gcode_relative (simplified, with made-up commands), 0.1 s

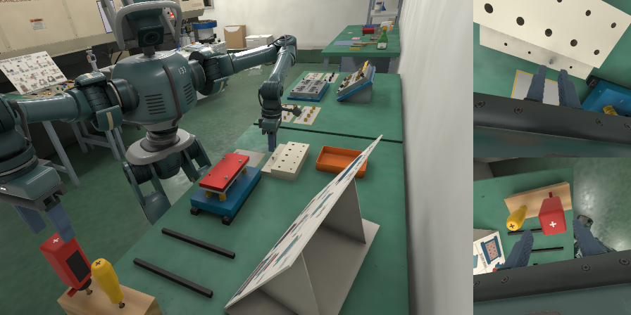R 493 -444 252, 0 1 -100, -88 -48 0, 62. L 373 233 77, 0 0 -100, 50 -87 0, 20. Base. Camera 963 -400 565, -67 53 -52, 65 75 -9

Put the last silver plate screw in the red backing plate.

T2 G91 G1 X-0.2 Y0.5 Z-6.3
